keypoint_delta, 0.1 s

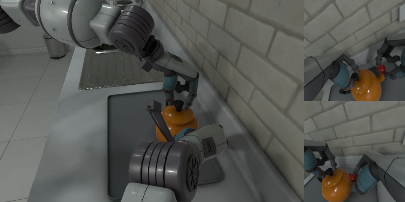R 99 402 356, -13 71 69, 98 0 18, 19, tips 21 31 153, 23 86 154, 8 54 93. L 77 369 466, 3 100 0, -95 3 -30, 2, tips 6 -41 153, 39 -72 156, 9 -56 87. Camera 520, -1 62 79, 100 1 0

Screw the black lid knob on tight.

R501501500504499501495499500t500500500i500500500m500500500 L501501501496501499504500501t495500499i504498499m500500500
